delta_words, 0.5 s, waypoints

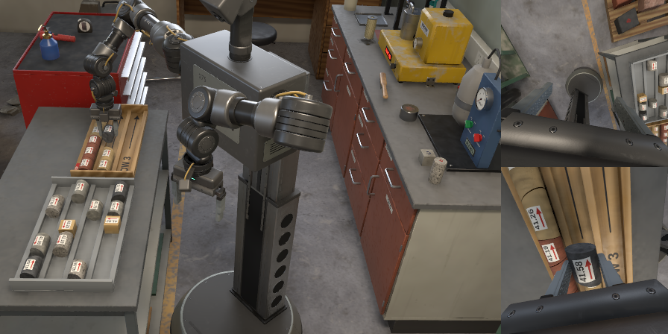R -493 1209 1760, 0 100 0, 100 0 4, 47. L -81 886 987, 0 100 0, -88 0 48, 110. Base. Camera 2128, 3 61 79, 100 -5 0

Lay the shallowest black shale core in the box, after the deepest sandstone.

R down 41 near 2 tipaway 0 close 18 L right 0
